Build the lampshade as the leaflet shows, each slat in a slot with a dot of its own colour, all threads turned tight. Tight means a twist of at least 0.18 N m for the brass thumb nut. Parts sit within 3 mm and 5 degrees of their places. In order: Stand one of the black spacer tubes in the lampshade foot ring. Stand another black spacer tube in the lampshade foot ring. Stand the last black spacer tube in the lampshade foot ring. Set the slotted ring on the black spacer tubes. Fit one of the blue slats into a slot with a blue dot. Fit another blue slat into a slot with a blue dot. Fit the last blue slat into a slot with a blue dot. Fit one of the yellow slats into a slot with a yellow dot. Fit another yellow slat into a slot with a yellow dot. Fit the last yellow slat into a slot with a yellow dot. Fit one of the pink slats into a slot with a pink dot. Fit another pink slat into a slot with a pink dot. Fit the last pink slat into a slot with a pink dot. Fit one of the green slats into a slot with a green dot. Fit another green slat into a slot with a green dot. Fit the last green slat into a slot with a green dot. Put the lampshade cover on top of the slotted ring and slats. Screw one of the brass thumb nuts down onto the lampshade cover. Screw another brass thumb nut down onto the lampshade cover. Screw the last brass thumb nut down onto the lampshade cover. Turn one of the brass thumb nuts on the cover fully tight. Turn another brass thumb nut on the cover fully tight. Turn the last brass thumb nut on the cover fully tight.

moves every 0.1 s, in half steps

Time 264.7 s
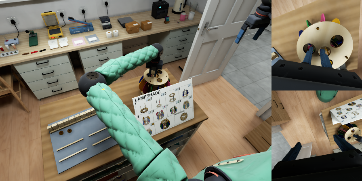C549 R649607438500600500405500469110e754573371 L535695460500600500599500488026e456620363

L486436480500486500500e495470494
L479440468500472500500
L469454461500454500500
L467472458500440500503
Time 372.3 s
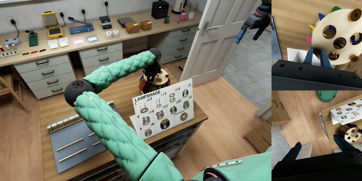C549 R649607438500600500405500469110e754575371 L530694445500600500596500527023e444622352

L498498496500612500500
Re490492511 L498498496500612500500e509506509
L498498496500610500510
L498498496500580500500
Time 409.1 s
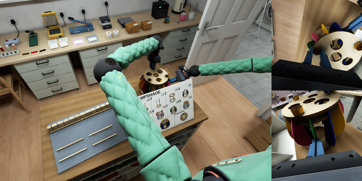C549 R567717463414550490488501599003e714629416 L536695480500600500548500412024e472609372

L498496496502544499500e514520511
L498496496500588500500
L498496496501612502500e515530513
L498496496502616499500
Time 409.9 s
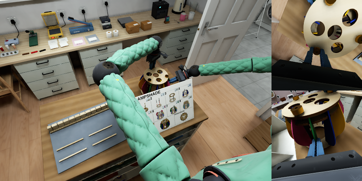C549 R567717463414550490488501599003e714629416 L536695480500600500426500432023e470614372

L499496498502616499500e513526509
L498496496500616500500
L498496496500618500500e517524512
L498496496500616500500
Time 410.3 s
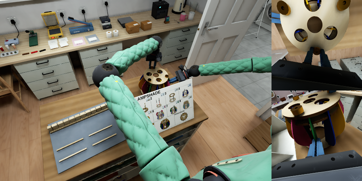C549 R567717463414550490488501599003e714629416 L536695480500600500400500508023e470616372

L498496496502616499500e517520514
L498496496502616499500
L499496498500616500500
L498496496500616500500e516526510
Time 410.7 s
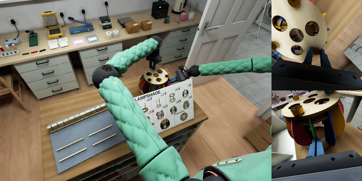C549 R567717463414550490489501599003e714629416 L536695480500600500438500579023e469619372

L498496496500616500500
L498496496502614499500e517520512
L501496497502614499500
L501496497503618501500e519516513
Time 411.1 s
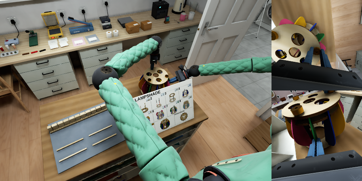C549 R567717463414550490488501599003e714629416 L536695480500600500515500599023e469620372

L501496497503618501500
L498498496502616499500e517518512
L498498496500610500500
L498498496500576500500
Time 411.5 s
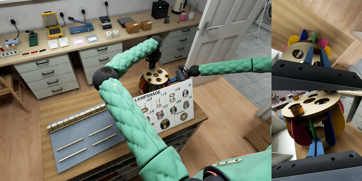C549 R567717463414550490488500599003e714629416 L536695480500600500582500557023e469621372

L498496496500534500500
hold
hold
hold
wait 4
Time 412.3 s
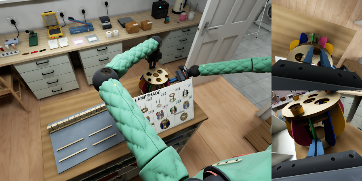C549 R567717463414550490488501599003e714629416 L536695480500600500589500545023e469622372

L498498496502530499500
L498498496502558499500e516512510
L498498496500574500500
L498498496500576500500
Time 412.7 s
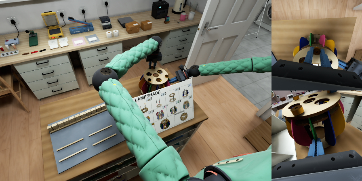C549 R567717463414550490488501599003e714628416 L536695480500600500600500508023e469622371

L500498496500578500500
Re487512506 L498498496500570500500e518514511
L498498496500548500500
hold
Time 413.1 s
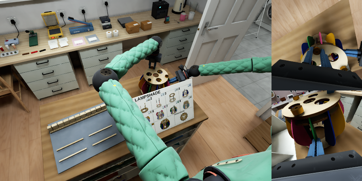C549 R567717463414550490488501599003e714629416 L536695480500600500595500469025e469623372

hold
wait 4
L499496498500502500511
hold
hold
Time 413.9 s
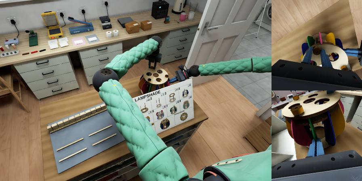C549 R567717463414550490488501599003e714629416 L536695480500600500595500469036e469623372

hold
hold
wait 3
L498478496
L500460496502496499500
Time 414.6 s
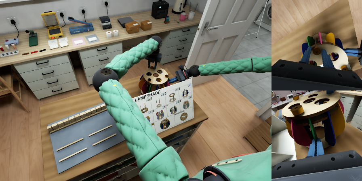C549 R567717463414550490488501599003e714629416 L536694480500600500595500468035e469623372

L505454491502482499500
L512468483500464500500e515490509
L522482477500438500500e515494509
L529494473500418500500e515500509
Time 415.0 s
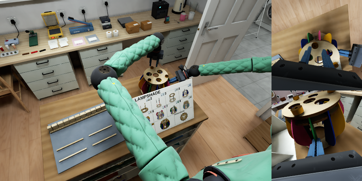C549 R567717463414550490489501599003e714629416 L538687477500600501600500493035e468618371

L532502470500406500500e516508510
L534500469500402500500e515504509
L535502466499400498500e516504510
L533500467499400498500e516504510
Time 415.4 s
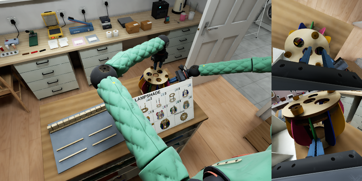C549 R567717463414550490488501599003e714629416 L546688471500600501582499558035e468616371

L533500467499400498500e516504510
L535500466500400500500e519506513
L535500466500398500500e519504513
L535502466499398498500e519504513
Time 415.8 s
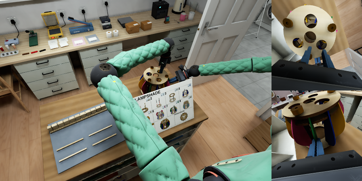C549 R567717463414550490489501599003e714629416 L553689465500600501524499597035e468615371

L534502469499400498500e518502511
L532502470499408498500e518504511
L528498474500422500500
L520498477500438500500
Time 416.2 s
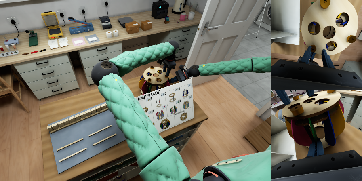C549 R567717463414550490489501599003e714629416 L560690460500600501460499592035e470613371

L513498485500458500500
L506498489499472498500
hold
L500496496500496500500
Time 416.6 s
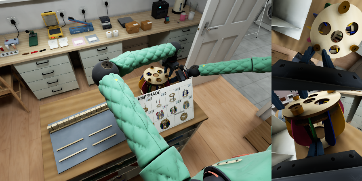C549 R567717463414550490488501599003e714629416 L562690458500600500441500581035e470613371

hold
hold
hold
hold
hold
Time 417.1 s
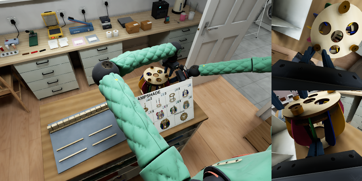C549 R567717463414550490489501599003e714629416 L562690458500600501441500581035e470613372

L494506496500488500500
L491514495499478498500e507512506
L493520494499482498500e510516508
L496518495500492500464e510520508
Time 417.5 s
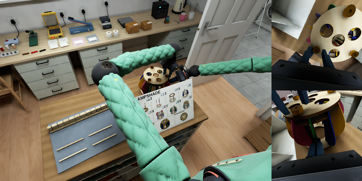C549 R567717463414550490489501599003e714629416 L561694457501600500432500574035e470613371

hold
L498502496
hold
hold
hold
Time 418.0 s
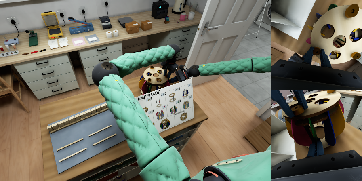C549 R567717463414550490489500599003e714629416 L561695457500600500432500574024e470614371

L499498498500506500500
L499498498500530500500
L499498498500558500500
L498498496500572500500e510520508
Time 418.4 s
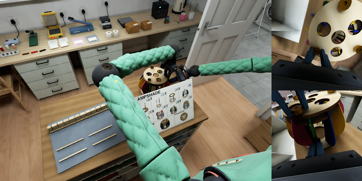C549 R567717463414550490489501599003e714629416 L561695457500600500453500588025e470615372

L498498496500576500500
L498498496502574499500e510516508
L499498498502576499500
L499496498500576500500
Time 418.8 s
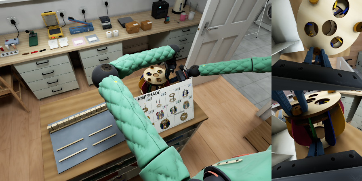C549 R567717463414550490489501599003e714629416 L561695457500600500503500600024e469616371

L499496498500576500500e513518509
L499496498502576499500
L498496496502572499500e510510507
L498496496500544500500
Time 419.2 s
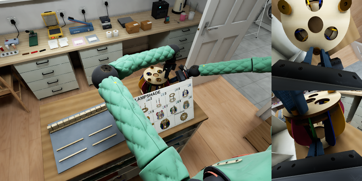C549 R567717463414550490489501599003e714629416 L561695457501600500551500586025e469617371

L500496496500518500500
hold
hold
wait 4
L498496496500500500512
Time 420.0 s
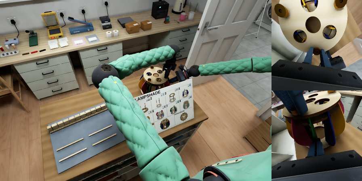C549 R567717463414550490488501599003e714629416 L561695457500600500554500584024e469617371

hold
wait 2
L499498498
hold
hold
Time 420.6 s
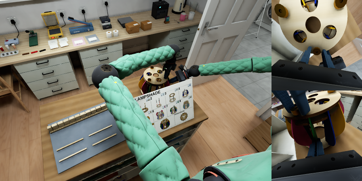C549 R567717463414550490488501599003e714629416 L561695457500600500554500584036e469617371

hold
L498478496
L496462495500496500500
L488458492500486500500
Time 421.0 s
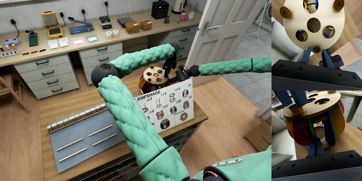C549 R567717463414550490488501599003e714629416 L560690457500600500552500585036e469616371

L474468488500470500500
L453484480500446500500e475498483
L434496471500424500500e461498474
L425502466500412500500e454500466
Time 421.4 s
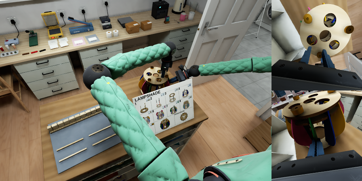C549 R567717463414550490488501599003e714629416 L550688453500600500513500599036e462613366

L421504466500408500500e453504465
L423504467500410500500e455508466
L429504471500416500500e461506467
L443504476500430500500e471508476
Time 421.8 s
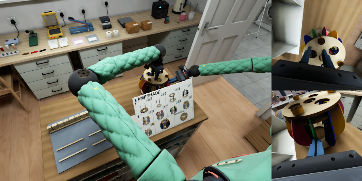C549 R567717463414550490489501599003e714629416 L535690447500600500453500588036e450611357

L459502479500450500500e482508484
L472498487500466500500e490508492
L482498491500480500500e497510499
L491498495500492500500e505510506
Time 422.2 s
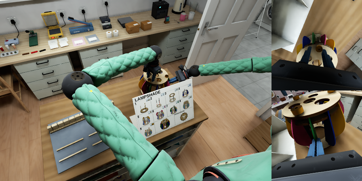C549 R567717463414550490489501599003e714629416 L530690445500600501435500576036e446611352

L496498495
hold
hold
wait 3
L495506504498498501500
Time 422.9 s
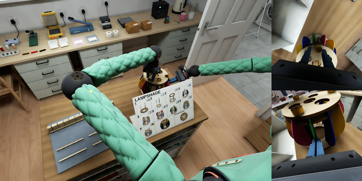C549 R567717463414550490489501599003e714629416 L530690445500600500434500576036e445611352

L492516510498496501500
L494522507
L496520502500500500464
L498510496
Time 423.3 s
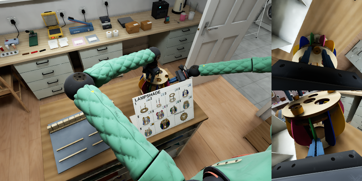C549 R567717463414550490488501599003e714629416 L529695447500600499434500575036e447613353

hold
hold
L498496496500504500500
L498496496500528500500
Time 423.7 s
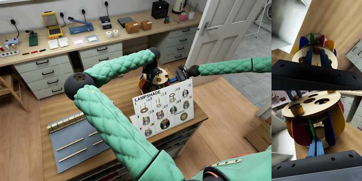C549 R567717463414550490488501599003e714629416 L529695447500600499435500576025e446613353

L498496496500556500500e510514511
L498496496502572499500
L499496498501574497500e510512511
L499496498499574498500
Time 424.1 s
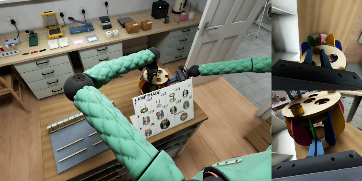C549 R567717463414550490489501599003e714629416 L529695447500600499478501598024e446614353

L499496498500576500500
L500498496500576500500e510516511
L500498496500576500500
L500498496500574500500
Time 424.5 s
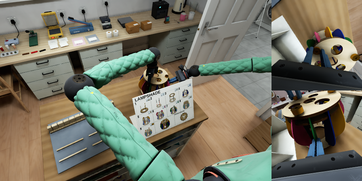C549 R567717463414550490489501599003e714629416 L529695447500600499531501595024e446615353

L498498496500568500500e509512509
L497498497500546500500
hold
hold
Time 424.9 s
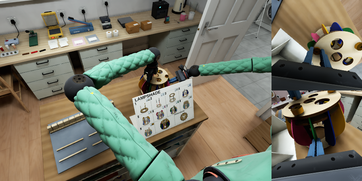C549 R567717463414550490489501599003e714629416 L529695447500600500554501584024e446616353

hold
L500498496500502500512
hold
hold
L499496498
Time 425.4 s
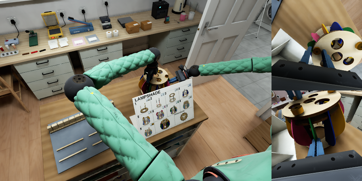C549 R567717463414550490489501599003e714629416 L529695447499600499554501584036e446616353

hold
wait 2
L498476496
L497458499500498500500
L501456513500482500500
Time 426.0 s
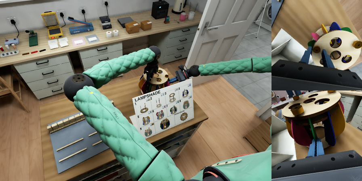C549 R567717463414550490488501599003e714629416 L529691447500600499554501584036e446614353

L504470529500460500500e527498525
L509486549502434499500e543502540
L510496564502414499500e553506548
L512504574500402500500e562510553
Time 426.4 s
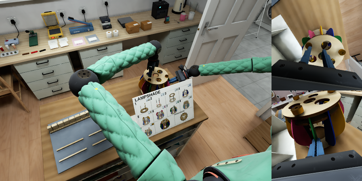C549 R567717463414550490489501599003e714629416 L531688456500600500514500599036e452612358

L512506574500400500500e564516552
L511506572500398500500e569516554
L511504567502404499500e568518552
L508500556503420501500e560516543
